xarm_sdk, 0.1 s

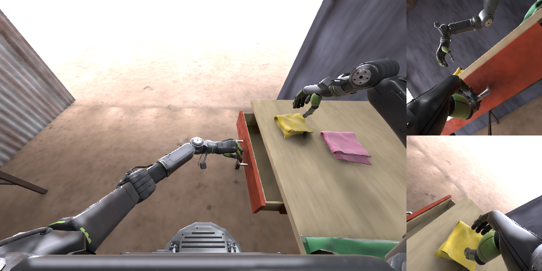R 553 -411 921, 0 1 -100, 99 15 0, 44, tips 15 17 124, 21 77 125, 4 76 126, -13 77 121, -28 79 110. L 465 -183 702, -1 -71 -71, 2 71 -71, 0, tips 16 -42 123, 24 -50 126, 5 -45 123, -12 -47 122, -28 -55 109. Base. Head 0 49. Camera 101 -3 1277, 66 0 -75, 0 -100 0
right.set_servo_cartesian([553.3, -411.2, 920.7, -180.0, -0.3, 98.9])
right.set_gripper_position(393)
right.move_thumb(15.3, 17.2, 124.4)
right.move_index(20.9, 76.8, 125.5)
right.move_middle(3.9, 76.3, 125.7)
right.move_ring(-12.8, 77.3, 121.4)
right.move_little(-28.1, 79.1, 109.5)
left.set_servo_cartesian([464.9, -183.1, 701.6, -134.9, 0.3, 178.7])
left.set_gripper_position(0)
left.move_thumb(15.9, -42.0, 123.1)
left.move_index(23.6, -50.2, 125.7)
left.move_middle(4.6, -45.0, 123.3)
left.move_ring(-12.4, -46.9, 121.9)
left.move_little(-27.6, -54.6, 109.4)
base.move(0.0, 0.0, 0.0)
head.move(0.0, 48.7)

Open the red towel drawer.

right.set_servo_cartesian([553.2, -411.0, 920.7, -180.0, -0.3, 98.9])
right.set_gripper_position(391)
right.move_thumb(15.4, 17.0, 124.4)
right.move_little(-28.0, 79.2, 109.5)
left.set_servo_cartesian([465.8, -164.9, 702.4, -134.8, 0.3, 178.6])
left.move_thumb(18.8, -66.2, 111.4)
left.move_index(19.0, -34.2, 118.5)
left.move_middle(4.3, -42.1, 120.9)
left.move_ring(-12.4, -46.8, 121.9)
left.move_little(-27.7, -53.1, 108.8)
base.move(0.0, -0.2, 0.0)
